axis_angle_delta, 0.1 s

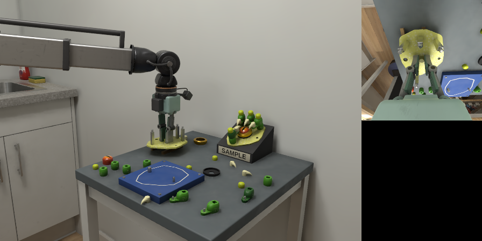R 687 -410 48, 0 0 -100, -1 -100 0, 13. Base. Camera 0 -1083 366, 72 64 -27, 67 -74 1

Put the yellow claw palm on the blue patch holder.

position: -5.5 -4.9 1.2; rotation: 0.00 0.00 1.00 0.5; gripper: 0.0
base: 0.0 0.0 0.0
